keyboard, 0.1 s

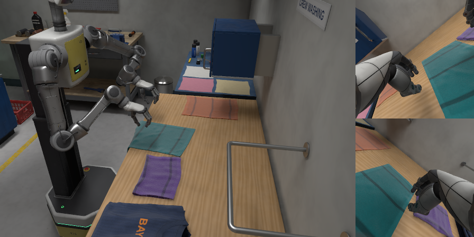R -184 792 1288, 18 98 -1, 98 -18 -9, 32, tips 15 27 134, 25 75 135, 6 75 135, -12 75 131. L -160 792 1549, 25 97 -7, -94 25 25, 32, tips 15 -27 134, 25 -74 135, 6 -75 135, -12 -75 131. Base. Camera 1749, 0 51 86, 100 -1 0

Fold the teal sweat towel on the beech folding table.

R> d3 r1 s1 e1 L> d4 r1 j1
